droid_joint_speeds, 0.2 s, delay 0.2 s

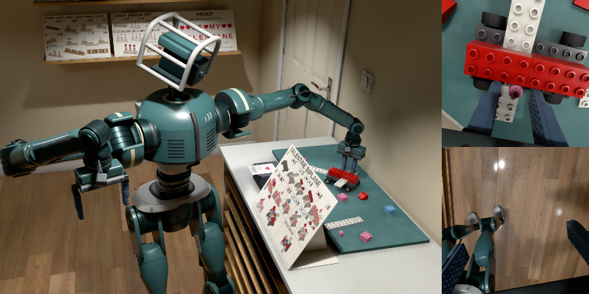R joints 134 80 -102 114 -69 115 -141, 331 -380 417, 0 0 -100, -2 -100 0, 110. L joints 82 98 -130 47 129 -58 -137, 125 778 81, 1 -1 -100, -96 -29 -1, 32. Torso joints 470. Base. Camera 1366 -686 1136, -75 48 -46, 53 85 1

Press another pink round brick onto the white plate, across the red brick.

[0.00, 0.00, 0.00, 0.01, 0.01, 0.00, 0.01, 0.00, -0.24, 0.17, 0.56, 0.92, -0.62, 0.05, 1.41, 0.71, 0.000, 0.000, 0.000, 0.00]
